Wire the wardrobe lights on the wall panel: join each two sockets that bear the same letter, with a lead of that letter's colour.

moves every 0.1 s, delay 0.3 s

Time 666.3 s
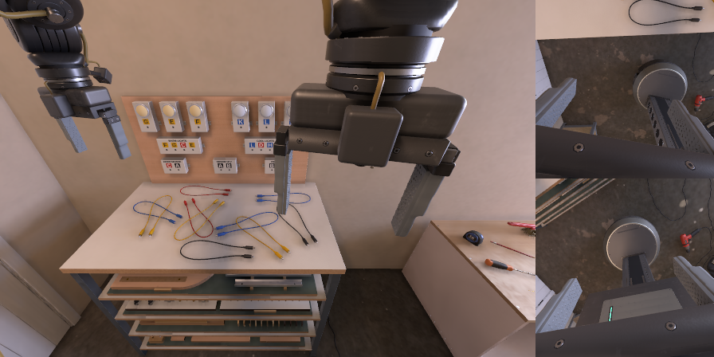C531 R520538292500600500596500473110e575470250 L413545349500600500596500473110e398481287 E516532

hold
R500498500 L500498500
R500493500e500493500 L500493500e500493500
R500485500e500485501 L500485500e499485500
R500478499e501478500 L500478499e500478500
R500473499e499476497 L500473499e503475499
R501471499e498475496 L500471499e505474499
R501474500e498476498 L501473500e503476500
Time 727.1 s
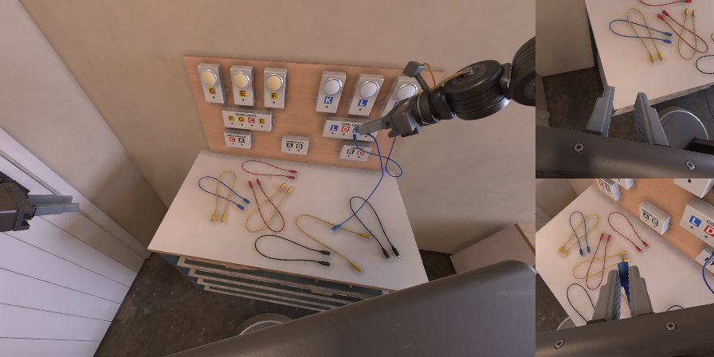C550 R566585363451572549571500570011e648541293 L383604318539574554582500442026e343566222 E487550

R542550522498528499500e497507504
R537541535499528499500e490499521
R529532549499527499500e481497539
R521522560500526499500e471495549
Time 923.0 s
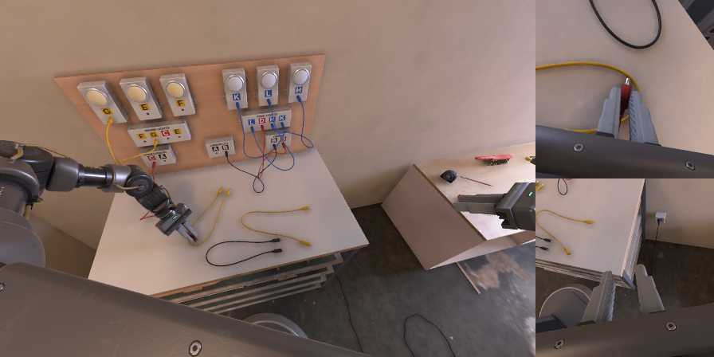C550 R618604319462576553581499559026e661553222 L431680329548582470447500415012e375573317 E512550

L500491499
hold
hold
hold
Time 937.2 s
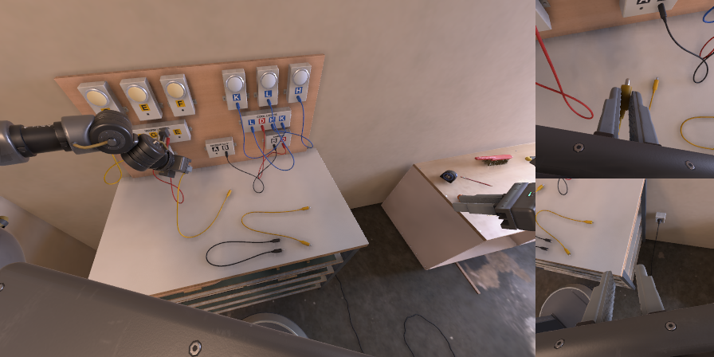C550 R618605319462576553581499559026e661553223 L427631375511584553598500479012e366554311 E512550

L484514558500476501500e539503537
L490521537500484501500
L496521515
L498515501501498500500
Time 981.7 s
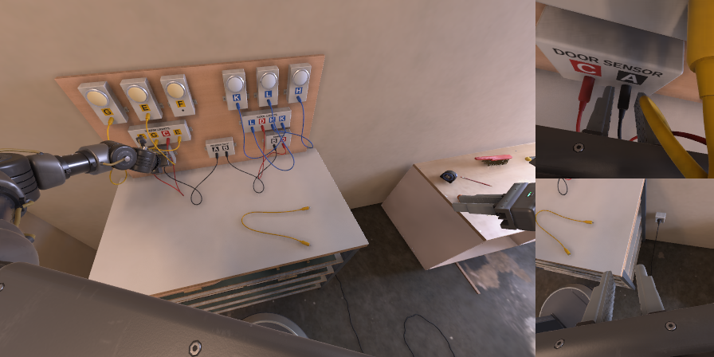C550 R618605319462576553581499559026e661553222 L388658405485574566598500522026e370575311 E512550

L515487440500513500500
L517492434500516500500
L518496433500518499500
L519498433499518499500
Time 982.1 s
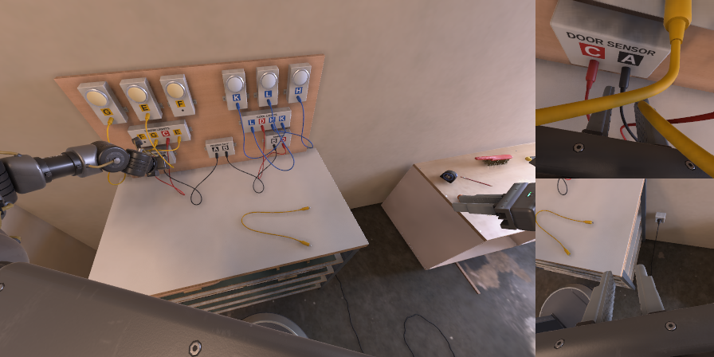C550 R618605319462576553581500559026e661553222 L390653395488574566598501518026e363571304 E512550

L529499441498519500500
R500500500 L544500457497520500500
L559503475496520501500
L568505490494519501500e516514531
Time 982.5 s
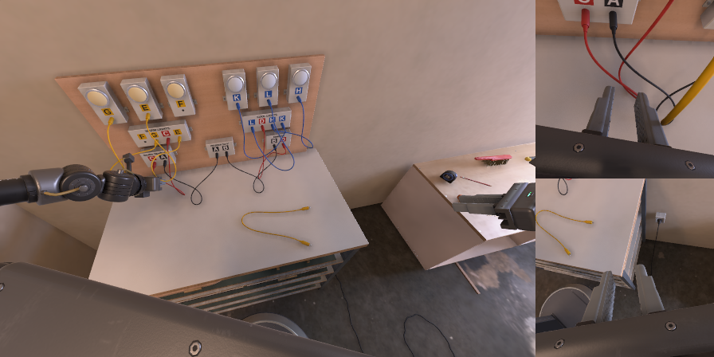C550 R618605319462576553581499559026e661553223 L398650369503574567600500496026e353564287 E512550

L570506500494518502500e525516544
L570505503494517502500
L570505502494517502500
L570505502495517502500
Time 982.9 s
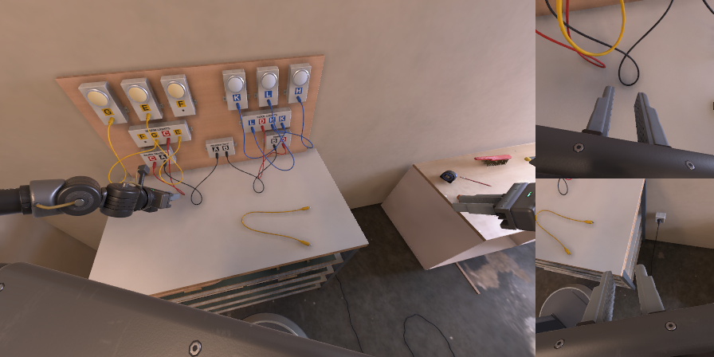C550 R618605319462576553581499559026e661553223 L418651357519578560595500470026e354566290 E512550

L569506502496517502500
L570508502497517502500
L569509503498517502500e551514540
L569510503499517501500e552514535
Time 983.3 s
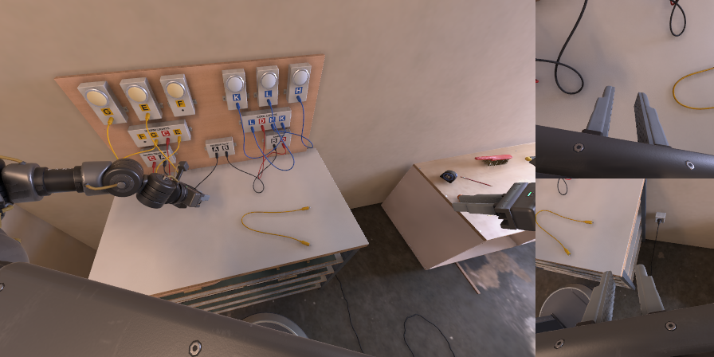C550 R618605319462576553581499559026e661553222 L445653358529582549586500449026e367572308 E512550

L569511502500517499500e551514529
L569512501501517498500e551515524
L569513502502517497500e551515520
L568514503503516497500
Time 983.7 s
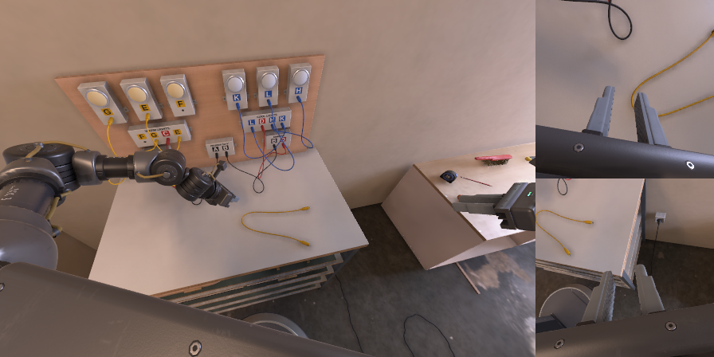C550 R618605319462576553581499559026e661553222 L473657359537585538572500430026e386579324 E512550

L568516502503516496500
L568516502503517495500
L567516502502517495500e553515506
L565515502502516495500e555512504
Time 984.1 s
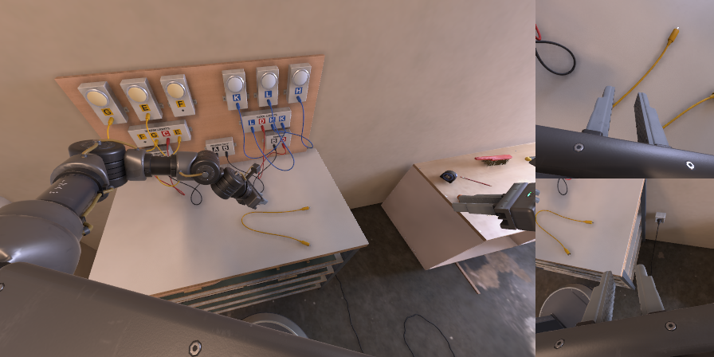C550 R618605319462576553581499559026e661553223 L500662360548583530554500416026e407585333 E512550

L555512502502513495500e549509501
L540509501502509496500
L523505501501506498500
L509503500
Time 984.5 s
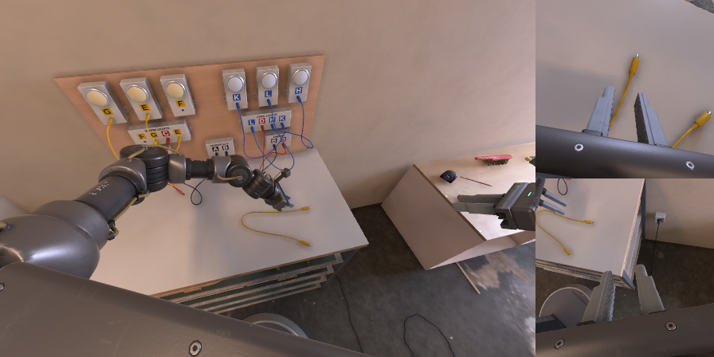C550 R618605319462576553581499559026e661553222 L527668361558579520533500406026e428591335 E512550

hold
hold
hold
hold
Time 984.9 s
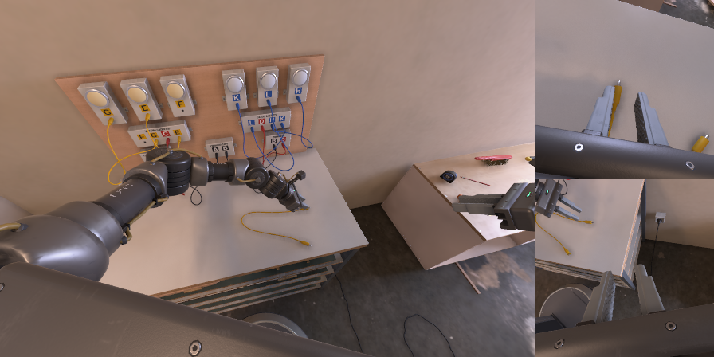C550 R618605319462576553581499559026e660553223 L538671362563576515524500403026e439593335 E512550

hold
L502508503500499499500
L505517506
L506526506500500499500
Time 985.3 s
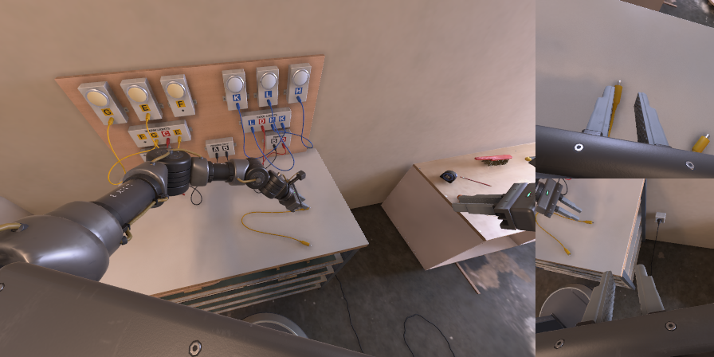C550 R618605319462576553581499559026e661553222 L538671362563576516524500403026e439593335 E512550

L505528505
L502525502
L501515501
L500507500
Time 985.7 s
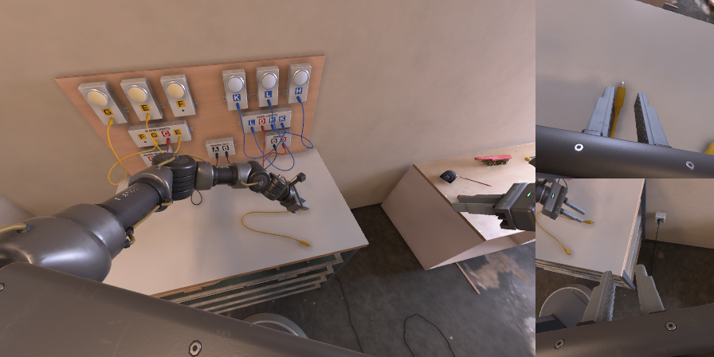C550 R618605319462576553581499559026e661553222 L540677363563576516525500403026e443597333 E512550

L500502500500499499475
hold
L499500500500500500500
hold
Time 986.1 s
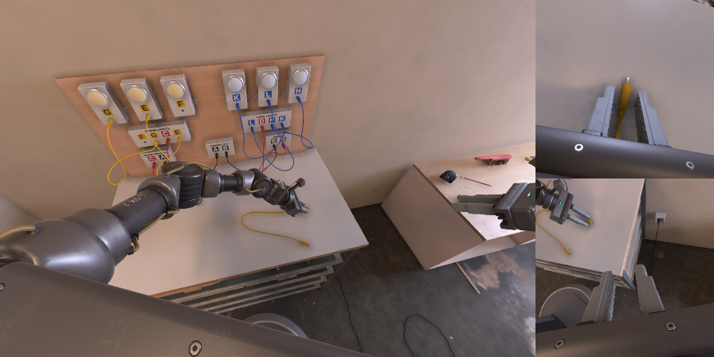C550 R618605319462576553581499559026e661553222 L540684364564576516524500403026e446601330 E512550

hold
hold
hold
hold
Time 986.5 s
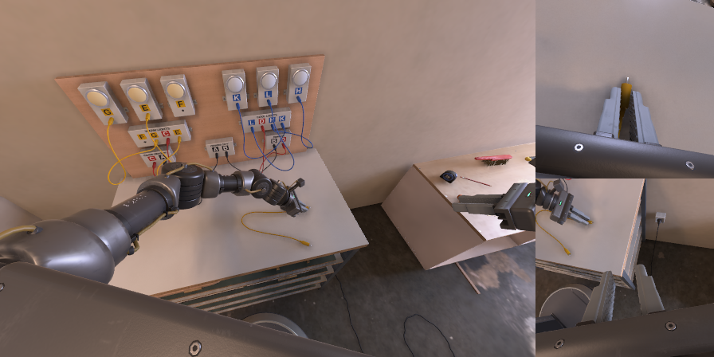C550 R618605319462576553581499559026e661553223 L540684364564575516525500403012e446601330 E512550

L500489500
L497477499500499500500
L483464499500496501500e470480513
L465461496499493503500e455476513
L448464495499489504500e445477509
L438472493498487504500e441481502
L433477493498486504500e441482497
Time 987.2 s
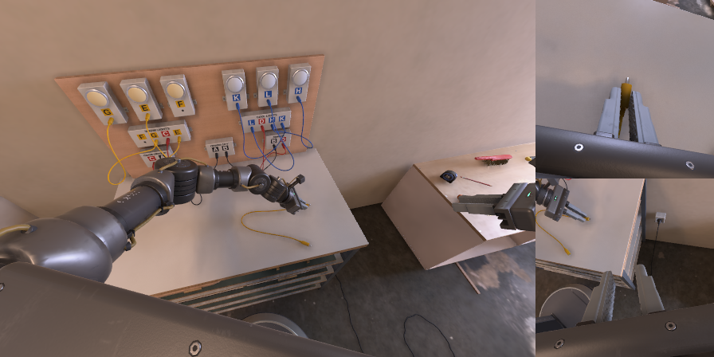C550 R618605319462576553581500559026e660553222 L538677363563576517527500404012e440597333 E512550

L433477493497486504500e443481494
L433477492497486505500e446479492
L433478492497485505500e449479489
L432478492498485504500e449478485
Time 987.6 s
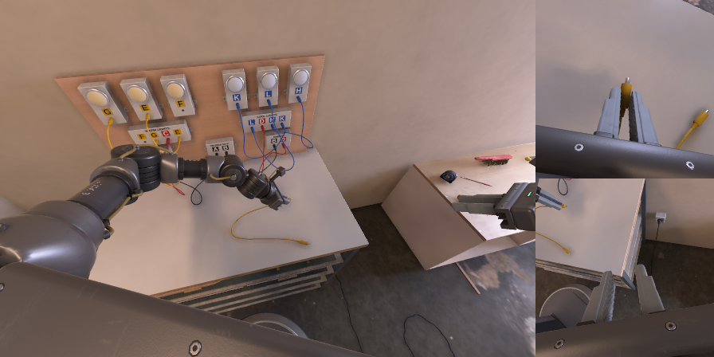C550 R618605319462576553581499559026e661553222 L516664361556579526542500409012e418589334 E512550

L432477493498485503500e449476482
L433478492498486502500e449476478
L434477493499486501500e450476473
L433478492499485500500e449476467
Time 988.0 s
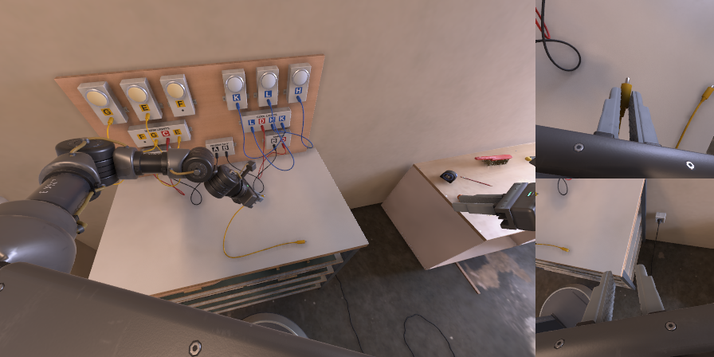C550 R618605319462576553581500559026e660553222 L490655358545583533559500419012e397581330 E512550

L434477493500485500500
L434477493501485499500
L434477493502486499500
L434477492503486498500
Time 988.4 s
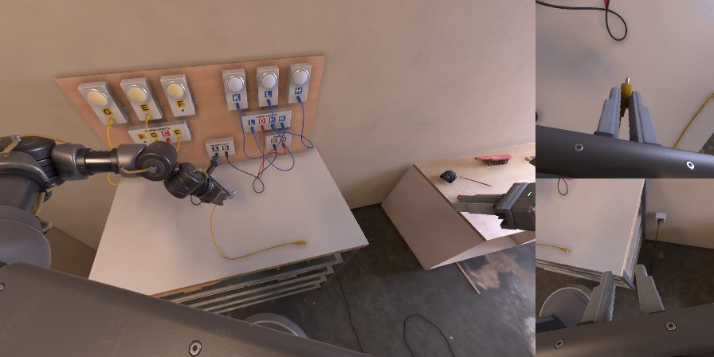C550 R618605319462576553581500559026e661553222 L464646355537584540574500432012e377571319 E512550

L434476492504486498500
L435476493504485498500
L434475494504485498500
L434476495505485498500
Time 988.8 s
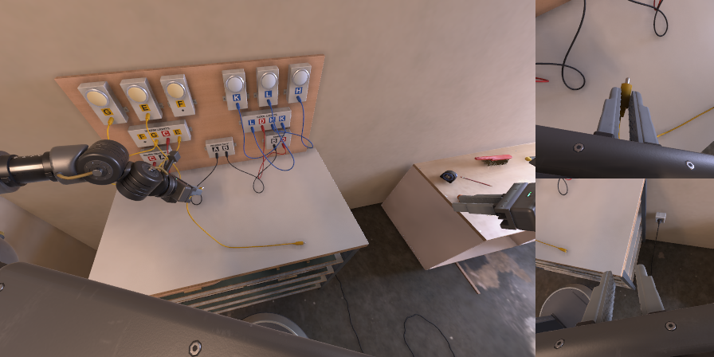C550 R618605319462576553581500559026e661553222 L438637352530582549585500448012e359563300 E512550

L435477500505485499500
L440481516504483499500
L448485536503481499500
L463493554502480500500
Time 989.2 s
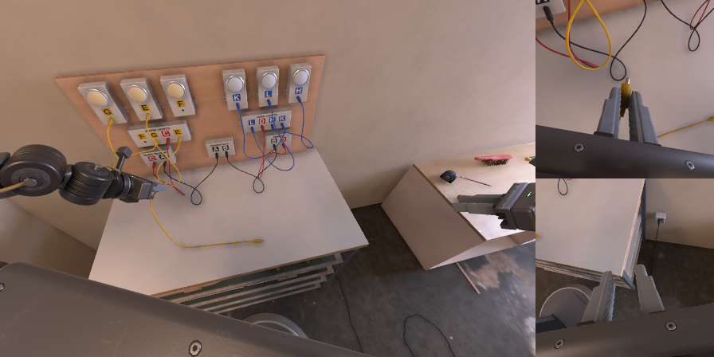C550 R618605319462576553581499559026e661553223 L409626349520578560595500469012e346551270 E512550

L476499564501481501500
L484501569500482501500
L486502568500483500500e524513559
L487507564500483500500
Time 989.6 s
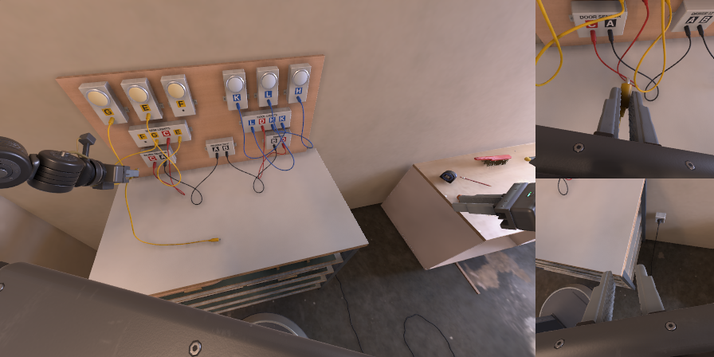C549 R618605319462576553581499559026e661553223 L392621361507575566599500490012e346550271 E512550

L487513557500485501500
L492520537500490501500
L498522518
L501515503
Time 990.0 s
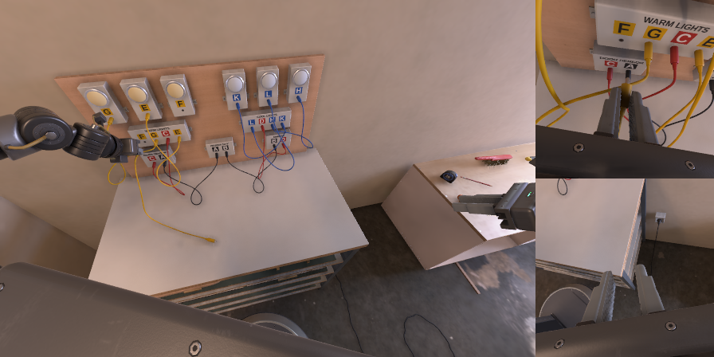C550 R618605319462576553581499559026e661553222 L385622387492575565599499513012e354556292 E512550

hold
L501501498
hold
hold
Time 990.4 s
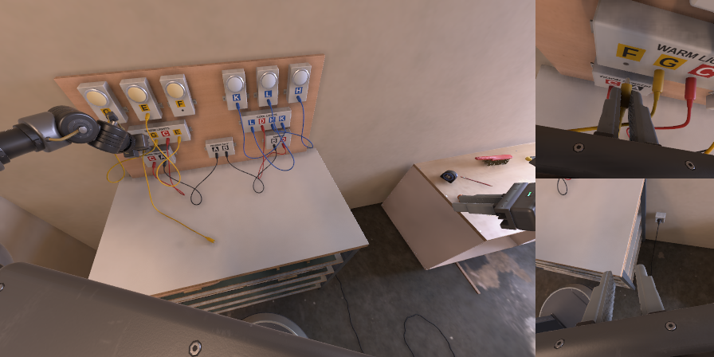C550 R618605319462576553581499559026e661553222 L383630396485575564598500522012e359560301 E512550

hold
hold
hold
hold
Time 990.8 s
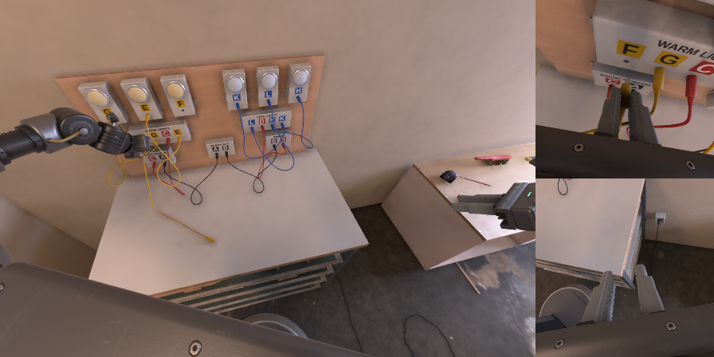C550 R618605319462576553581499559026e661553223 L383630396485575564598500522012e359560301 E512550

hold
hold
hold
hold
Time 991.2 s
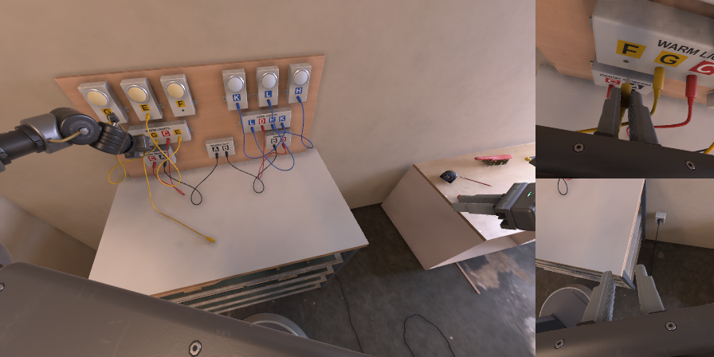C550 R618605319462576553581499559026e661553223 L383630396486575564598500522012e359560301 E512550

hold
hold
hold
hold
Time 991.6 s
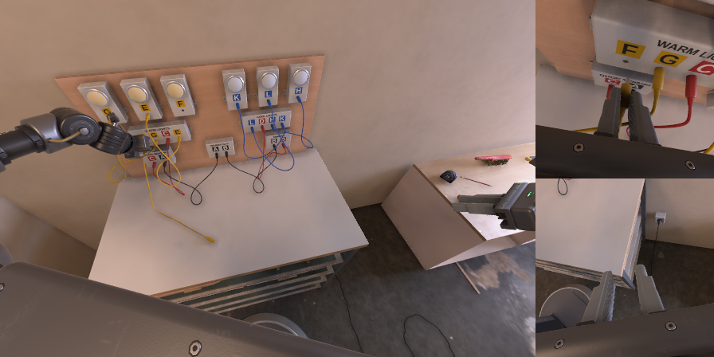C550 R618605319462576553581499559026e661553222 L383630396486575564598500522012e359560301 E512550

hold
hold
L499499501
L497499502
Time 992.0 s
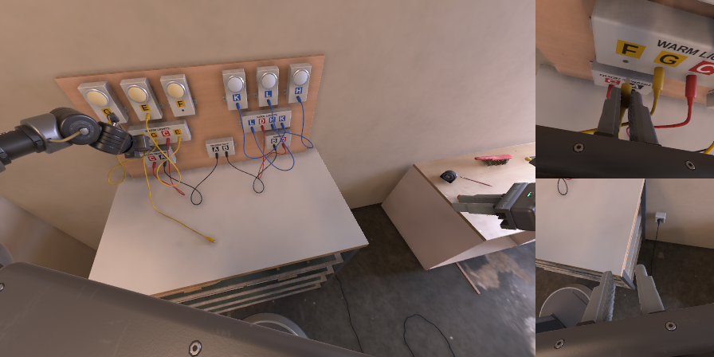C550 R618605319462576553581499559026e661553222 L383630396486575564598500522012e359560301 E512550

L496499504
L495499505
L496499505
L497499505
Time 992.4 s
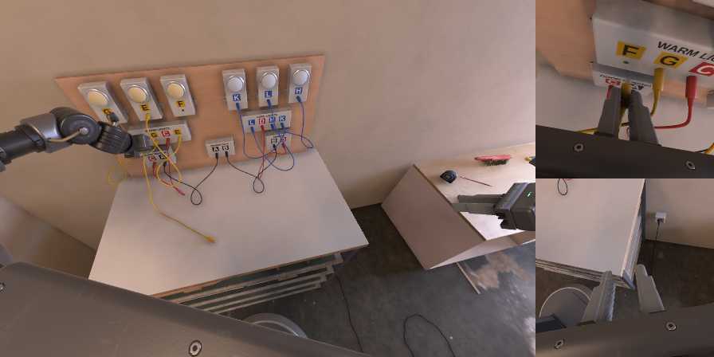C550 R618605319462576553581499559026e661553223 L382630397486575564598500522012e359560301 E512550

L498499505
L498500506
L499500506
L499500506
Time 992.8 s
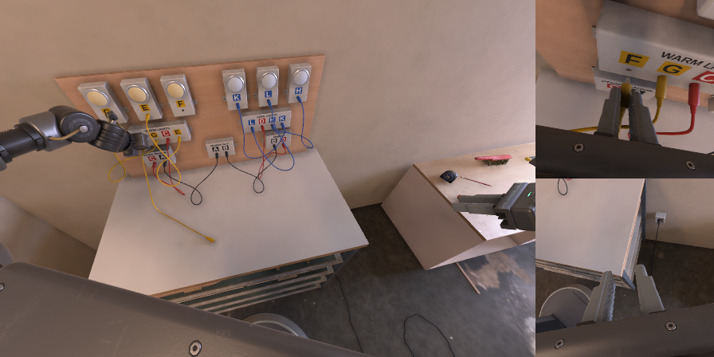C550 R618605319462576553581499559026e661553222 L381629398486575564598500522012e360560302 E512550

L499500506
L499500506
L498499508
L498500510
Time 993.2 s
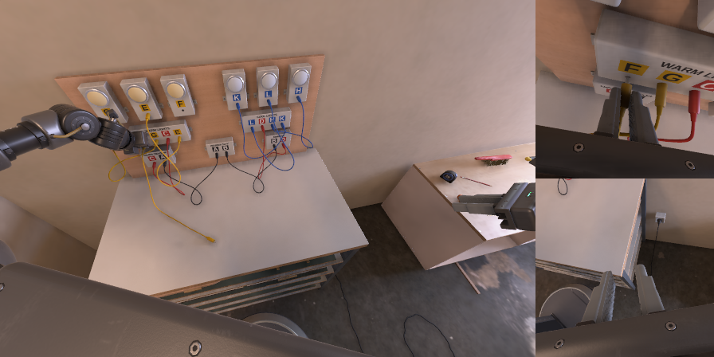C550 R618605319462576553581499559026e661553222 L380629401486575564598500522012e361560303 E512550

L498501510
L498501511
L497501513
L497501514
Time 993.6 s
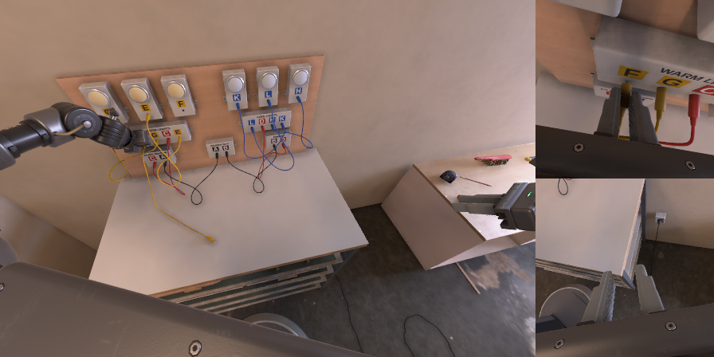C549 R618605319462576553581499559026e660553223 L380629403486576564598500522012e361561305 E512550

L497501513
L497500516
L496500517
L499502504502499500500
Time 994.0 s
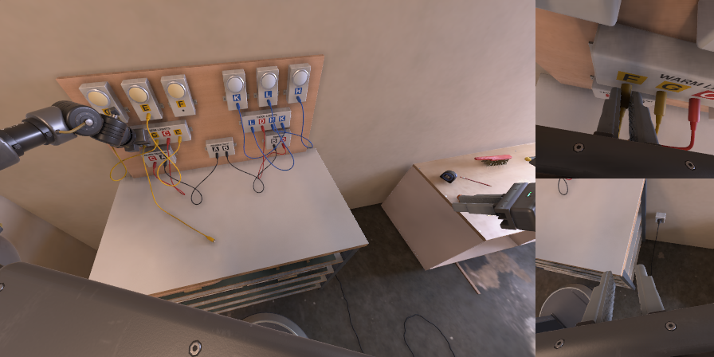C549 R618605319462576553581499559026e660553224 L379629404486576563598500522012e362561307 E512550

hold
L499502504502500500500
hold
hold
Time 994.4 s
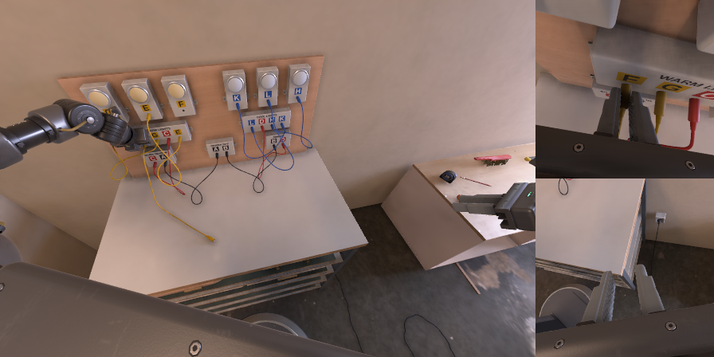C549 R618605319462575553581499559026e660553224 L379629405486577562598501522012e363561308 E512550

hold
L501500501502499500500
L501500497
hold
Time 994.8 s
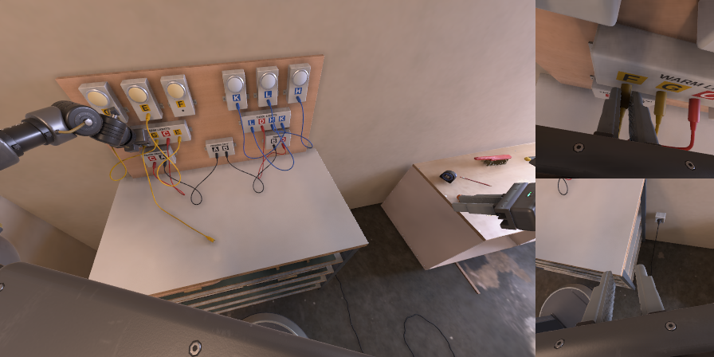C549 R618605319462576553581499559026e660553223 L379629404486576563598500522012e362561306 E512550

R500500500
L501500497
hold
hold
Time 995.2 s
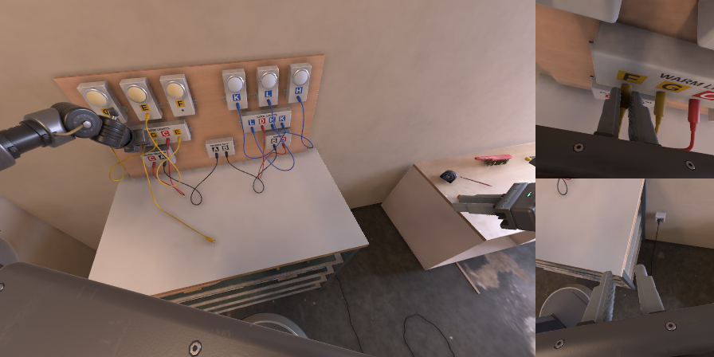C550 R618605319462576553581499559026e661553222 L380629402485575564597500523012e362561304 E512550

L500499499500500500500
hold
hold
hold
L500500500
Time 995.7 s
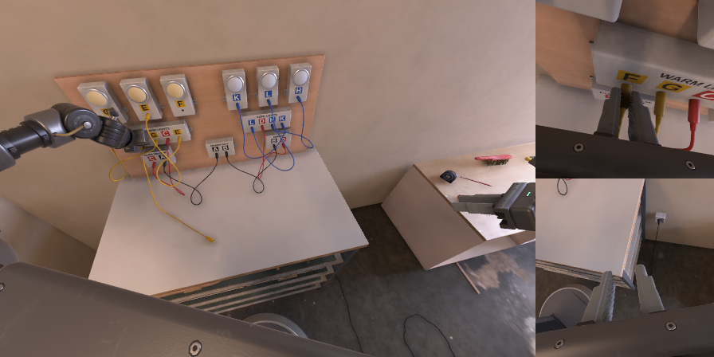C550 R618605319462576553581499559026e661553222 L380629403485575565597500523012e362561304 E512550

hold
hold
hold
L500500499500500500513
hold
